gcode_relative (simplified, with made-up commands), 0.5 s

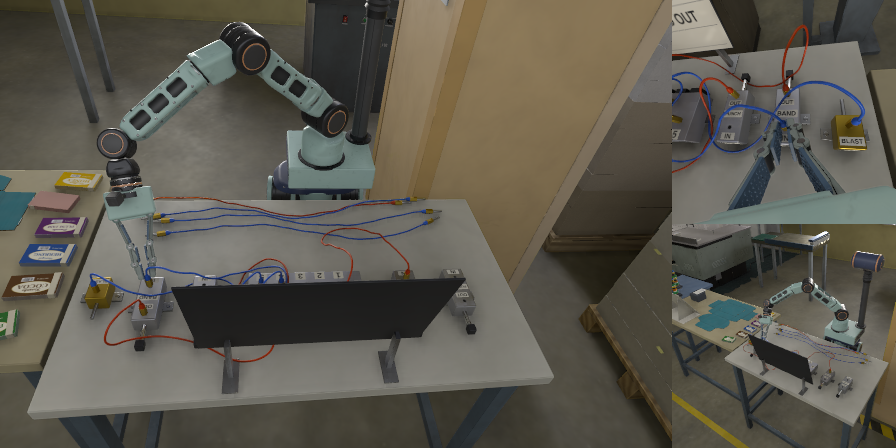R 502 -437 1015, 59 17 -79, 27 -96 0, 11. Base. Camera 1203 -153 1809, -72 14 -68, 11 99 9

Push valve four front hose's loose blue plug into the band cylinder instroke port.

G91 G1 X-0.6 Y0.1 Z10.0 A0.0 B0.0 C0.0 S0.0
